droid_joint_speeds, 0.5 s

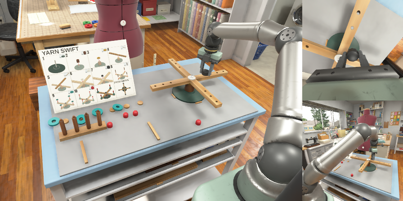R joints 47 51 51 75 -40 72 -113, 626 -197 153, 0 -1 -100, -88 -48 0, 36. Torso joints 507. Base. Camera -119 496 714, 70 -36 -62, -42 -91 5

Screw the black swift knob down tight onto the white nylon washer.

[-0.18, 0.16, 0.19, -0.16, -0.21, 0.15, -0.84, 0.76, -0.001, 0.000, 0.000, 0.000]
